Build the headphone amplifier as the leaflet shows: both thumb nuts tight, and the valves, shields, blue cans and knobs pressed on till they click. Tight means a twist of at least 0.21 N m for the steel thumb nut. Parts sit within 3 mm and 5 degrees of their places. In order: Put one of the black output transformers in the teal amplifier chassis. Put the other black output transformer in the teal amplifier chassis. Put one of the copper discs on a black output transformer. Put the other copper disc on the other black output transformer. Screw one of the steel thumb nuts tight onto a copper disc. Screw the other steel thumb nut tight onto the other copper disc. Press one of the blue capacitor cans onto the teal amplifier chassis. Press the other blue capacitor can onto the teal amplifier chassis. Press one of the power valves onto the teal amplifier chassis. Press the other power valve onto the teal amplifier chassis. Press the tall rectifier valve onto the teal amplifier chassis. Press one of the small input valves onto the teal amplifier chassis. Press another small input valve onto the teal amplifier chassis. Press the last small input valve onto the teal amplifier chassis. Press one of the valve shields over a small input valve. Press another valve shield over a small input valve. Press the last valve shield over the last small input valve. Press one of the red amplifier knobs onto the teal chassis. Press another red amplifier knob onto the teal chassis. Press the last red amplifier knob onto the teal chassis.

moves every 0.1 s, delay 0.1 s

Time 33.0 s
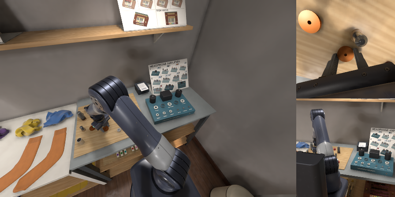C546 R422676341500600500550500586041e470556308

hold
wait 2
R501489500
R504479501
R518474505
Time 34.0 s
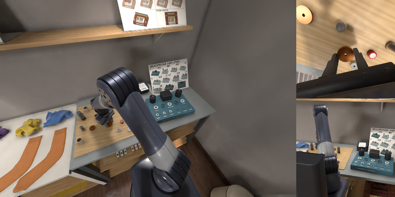C546 R437664345500600499550501586041e484544307

R551489518500501499500
R551489519
R550489520
R549489521
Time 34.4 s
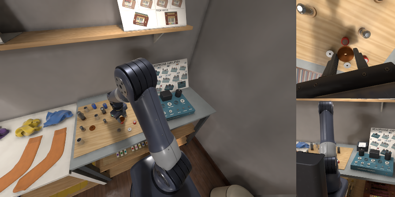C546 R456660352500600499551501586041e494540308

R548489522
R548489523
R548488524501501499500
R548489525
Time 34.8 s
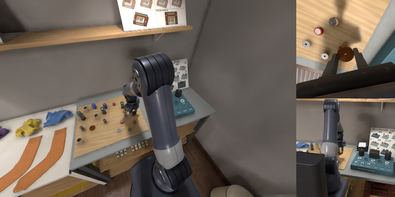C546 R477655362500600499551501586041e505537309

R547489525
R547489526
R546488527
R546489528
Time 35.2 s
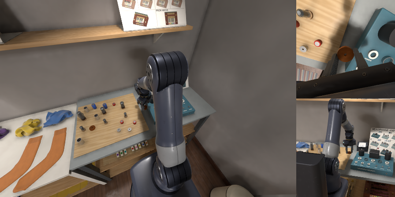C546 R500650374500600499552500585041e516537312

R545489528
R545489528
R545489528500501500500
R544489528
